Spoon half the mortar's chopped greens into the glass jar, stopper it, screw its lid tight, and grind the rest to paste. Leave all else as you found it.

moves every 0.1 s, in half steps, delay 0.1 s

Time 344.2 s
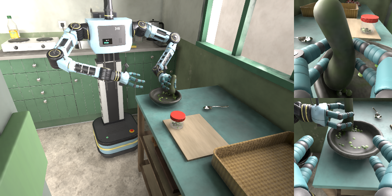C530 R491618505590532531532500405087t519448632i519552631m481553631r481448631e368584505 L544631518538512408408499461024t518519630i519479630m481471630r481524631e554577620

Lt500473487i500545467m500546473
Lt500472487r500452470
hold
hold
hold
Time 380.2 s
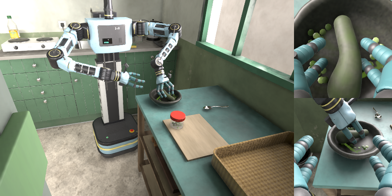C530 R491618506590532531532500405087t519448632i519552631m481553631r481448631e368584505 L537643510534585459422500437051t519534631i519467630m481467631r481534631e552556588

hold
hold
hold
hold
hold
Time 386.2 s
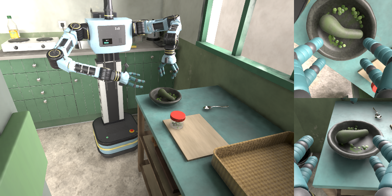C530 R491618506590532531532500405087t519448632i519552631m481553631r481448631e368584505 L536608510501600501595499470058t519537631i519463631m481463631r481537631e548541585

L497500501499376502500
L497498501500412500500
L499498502500454500500
hold
L499498502500496500500
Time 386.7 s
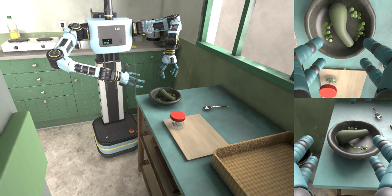C530 R491617506590532531532500405087t519448632i519552631m481553631r481448631e368584505 L536608510500600500593500537058t519537631i519463631m481463631r481537631e548540585

hold
hold
L496498502500456500500e495488497
L496498502500412500500
L498498503501382498500
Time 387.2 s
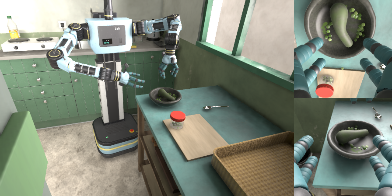C530 R491618506590532531532500405087t519448632i519552631m481553631r481448631e368584505 L535608510500600500583500556058t519537631i519463631m481463631r481537631e548539585

L499498502501372498500e494492494
L499498502498368499500
L499498502498368499500e493486496
L498500503500368500500
L499498502500368500500
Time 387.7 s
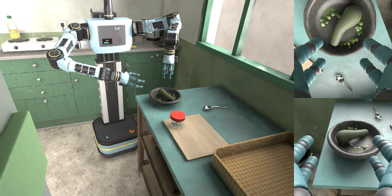C530 R491618506590532531532500405087t519448632i519552631m481553631r481448631e368584505 L535608510500600500510500599058t519537631i519463631m481463631r481537631e547536584

L499498502501368498500
L497498501502366497500
L499500502502366497500
L497502501502368497500e497510489
L496510502502368497500
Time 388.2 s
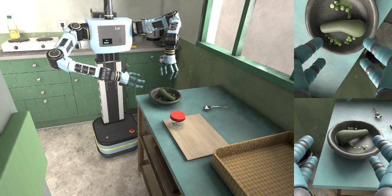C530 R491618506590532531532500405087t519448632i519552631m481553631r481448631e368584505 L535608510501600502416499555058t519537631i519463631m481463631r481537631e546536583

L494520501504376498500
L494518501503412499500
L497510501503454499500
hold
hold
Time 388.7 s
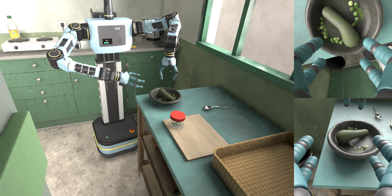C530 R491618506590532531532500405087t519448632i519552631m481553631r481448631e368584505 L535611510500600505400500500058t519537631i519463631m481463631r481537631e545538581

hold
L498498503498500499500
hold
hold
L499500502
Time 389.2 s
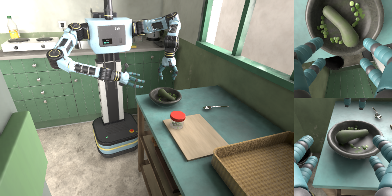C530 R491618506590532531532500405087t519448632i519552631m481553631r481448631e368584505 L535611510500600505400500499058t519537631i519463631m481463631r481537631e546538581

hold
L497510501502472501500
L496524500503430502500
L494544499504408500500e499530486
L496562500503414499500e501536484
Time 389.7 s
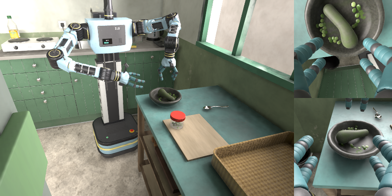C530 R491617506590532531532500405087t519448632i519552631m481553631r481448631e368584505 L535614510498600506403500476058t519537631i519463631m481463631r481537631e545540580

L494578501502436501500e499538483
L498588503500454500500
L498572503500472500500
L498544503
hold
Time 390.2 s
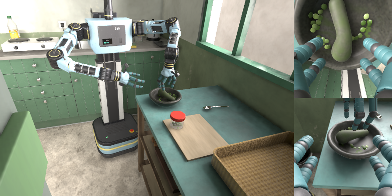C530 R491618506590532531532500405087t519448632i519552631m481553631r481448631e368584505 L534630510495600507420500440058t519537631i519463631m481463631r481537631e545547577

hold
hold
L499502502t500499500i500501500m500501501r500499500
L499518502498500499500t500497500i500504499m500505500r500495500
L499536502t500491499i500513498m500513499r500487499
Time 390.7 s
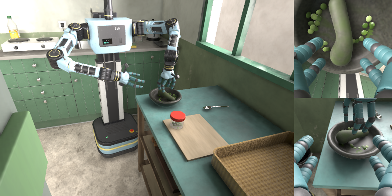C530 R491617506590532531532500405087t519448632i519552631m481553631r481448631e368584505 L534632510496600506421500439057t519537631i519463631m481463631r481537631e545547577

L499546502t500496500i500506500m500506500r500494500
L500544500t500487498i500519496m500519496r500481496
L499538502t500496501i500504501m500504501r500496501
L499530502t500496501i500503501m500503501r500497501
L498522503t500497501i500502502m500497502r500503502
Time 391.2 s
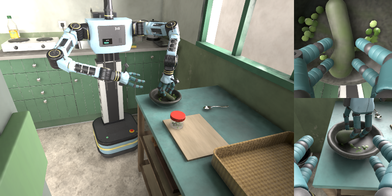C530 R491617506590532531532500405087t519448632i519552631m481553631r481448631e368584505 L534640509496600506421500439031t519525631i519478630m481476630r481524630e544552575

Lt500495500r500501500
Lt500494500i500500501m500501500
Lt500491497i500513495m500515496r500484495
Lt500479491i500533484m500535485r500465485
Lt500469484i500546469m500549471r500452472
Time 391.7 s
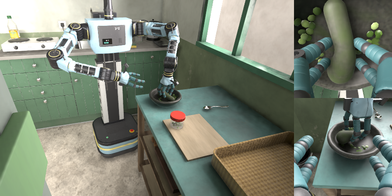C530 R491618506590532531532500405087t519448632i519552631m481553631r481448631e368584505 L534642509496600505421500439027t519522631i519478631m481472631r481526631e544553575

Lt500469483i500547467m500550469r500451470
hold
hold
hold
hold
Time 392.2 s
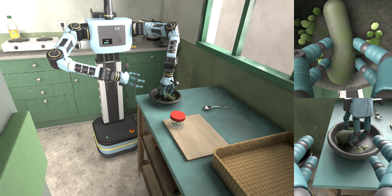C530 R491617506590532531532500405087t519448632i519552631m481553631r481448631e368584505 L534642509496600505421500439025t519520630i519479631m481473631r481525631e544553575

hold
hold
hold
hold
hold
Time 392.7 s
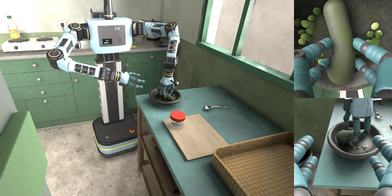C530 R491617506590532531532500405087t519448632i519552631m481553631r481448631e368584505 L534642509496600505421500439025t519520630i519479631m481473631r481525631e544553575

hold
hold
hold
hold
hold
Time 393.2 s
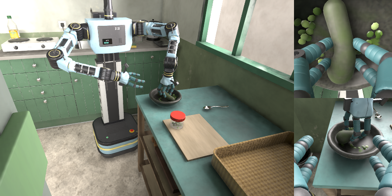C530 R491617506590532531532500405087t519448632i519552631m481553631r481448631e368584505 L534642509496600505421500439025t519520630i519479631m481473631r481525631e544553575

hold
hold
hold
hold
hold
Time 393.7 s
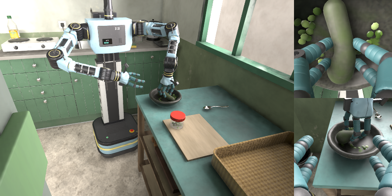C530 R491617506590532531532500405087t519448632i519552631m481553631r481448631e368584505 L534642509496600505421500439025t519520630i519479631m481473631r481525631e544553575

hold
hold
hold
hold
hold
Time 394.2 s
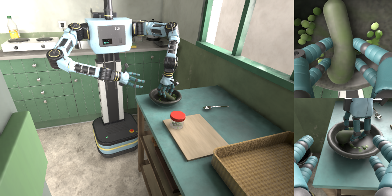C530 R491617506590532531532500405087t519448632i519552631m481553631r481448631e368584505 L534642509496600505421500439025t519520630i519479631m481473631r481525631e544553575

hold
hold
hold
hold
Lt500471485i500547466
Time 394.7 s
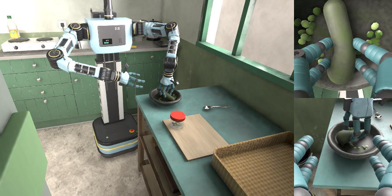C530 R491617506590532531532500405087t519448632i519552631m481553631r481448631e368584505 L534642509496600505421500439025t519520630i519479631m481473631r481525631e544553575

hold
hold
hold
hold
hold
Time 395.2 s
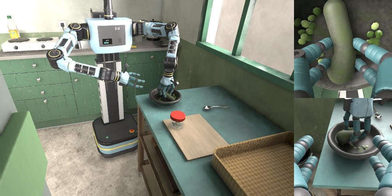C530 R491617506590532531532500405087t519448632i519552631m481553631r481448631e368584505 L534642509496600505421500439025t519520630i519479631m481473631r481525631e544553575

hold
hold
hold
hold
hold
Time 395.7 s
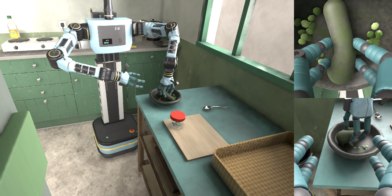C530 R491617506590532531532500405087t519448632i519552631m481553631r481448631e368584505 L534642509496600505421500439025t519520630i519479631m481473631r481525631e544553575

hold
hold
hold
hold
Lt500484494i500528487m500529489r500472490
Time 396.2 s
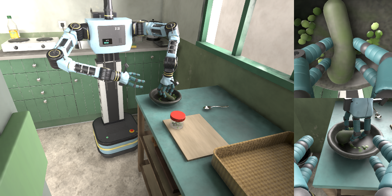C530 R491617506590532531532500405087t519448632i519552631m481553631r481448631e368584505 L534642509496600505421500439025t519520630i519479631m481473631r481525631e544553575

Lt500501500i500501500m500499500r500499500
Lt500502500i500498500m500498500r500502500
Lt500503500i500496500m500496500r500503500
hold
Lr500502500
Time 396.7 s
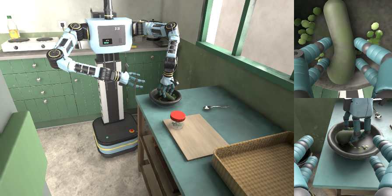C530 R491618506590532531532500405087t519448632i519552631m481553631r481448631e368584505 L534642509496600506421500439032t519524630i519476631m481470631r481529631e544553575

Lt500501500r500501500
Lr500498500
hold
hold
L499500502
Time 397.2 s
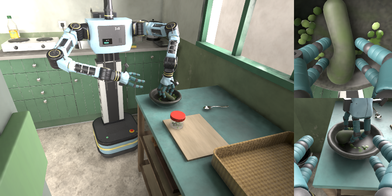C530 R491617506590532531532500405087t519448632i519552631m481553631r481448631e368584505 L534642509496600506421500439034t519525630i519475631m481469631r481528631e544553575

L498502503
L498504503
L498504503e502514504
L498504503
hold
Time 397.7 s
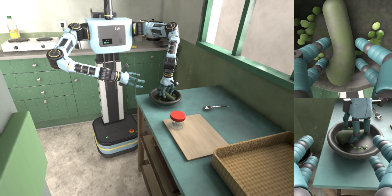C530 R491618506590532531532500405087t519448632i519552631m481553631r481448631e368584505 L534643510496600506421500439034t519525630i519475631m481469631r481528631e545554575

Lr500499499
hold
Lt500497501i500505500m500505500r500501500
hold
Lt500496501i500505500m500499500
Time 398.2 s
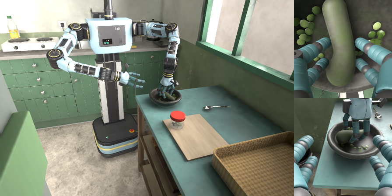C530 R491617506590532531532500405087t519448632i519552631m481553631r481448631e368584505 L534643510496600506421500439031t519524631i519476631m481470631r481528631e545554575

Lt500495499i500508498m500509499r500491499
Lt499482493i500527488m500529490r500471490
Lt499471485i500542474m500546477r500457478
Lt500468482i500546468m500549470r500453472
Lt500470483m500549471r500455473
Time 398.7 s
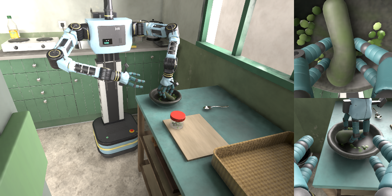C530 R491618506590532531532500405087t519448632i519552631m481553631r481448631e368584505 L534643510496600506421500439025t518520630i519479631m481472631r481525630e545555575

hold
Lt500471484
hold
hold
hold
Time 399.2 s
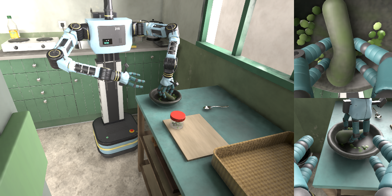C530 R491618506590532531532500405087t519448632i519552631m481553631r481448631e368584505 L534643510496600506421500439025t519520630i519479631m481472631r481525630e545555575

hold
hold
hold
hold
hold
